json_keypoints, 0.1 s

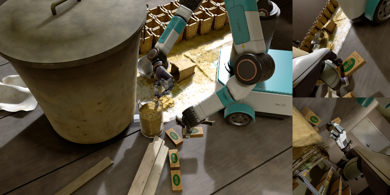R 372 296 255, 26 96 2, -95 26 -19, 0, tips 16 41 121, 24 53 121, 6 55 122, -8 29 64, -17 31 56. L 237 344 86, 8 15 -99, -25 96 12, 36, tips 15 -19 122, 24 -71 123, 6 -71 122, -8 -28 65, -16 -31 57. Camera 185 1193 1204, 18 -67 -72, -98 -21 -4
{"right": {"points": [340.7, 180.0, 252.8, 381.6, 293.2, 256.8, 362.7, 298.4, 253.1], "thumb": [15.5, 40.9, 121.0], "index": [24.0, 52.8, 120.6], "middle": [6.1, 55.1, 122.3], "ring": [-7.9, 29.0, 64.0], "little": [-17.2, 30.9, 56.3]}, "left": {"points": [226.6, 325.8, 204.7, 229.6, 370.6, 89.9, 243.9, 316.4, 83.0], "thumb": [15.5, -19.5, 121.5], "index": [23.7, -70.9, 123.1], "middle": [6.5, -71.1, 122.5], "ring": [-7.7, -28.2, 65.0], "little": [-16.3, -30.9, 56.6]}}

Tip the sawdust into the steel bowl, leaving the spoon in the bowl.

{"right": {"points": [340.8, 180.1, 252.5, 381.7, 293.3, 256.3, 362.7, 298.5, 252.5], "thumb": [18.0, 53.0, 116.0], "index": [21.8, 45.8, 117.9], "middle": [6.1, 51.1, 120.4], "ring": [-8.2, 29.2, 63.1], "little": [-17.0, 31.0, 57.4]}, "left": {"points": [228.2, 325.3, 204.8, 233.2, 363.1, 89.1, 243.7, 322.9, 84.0], "thumb": [16.4, -29.9, 119.5], "index": [22.8, -62.7, 121.9], "middle": [6.3, -66.8, 121.4], "ring": [-7.9, -28.3, 63.2], "little": [-15.7, -31.0, 57.5]}}
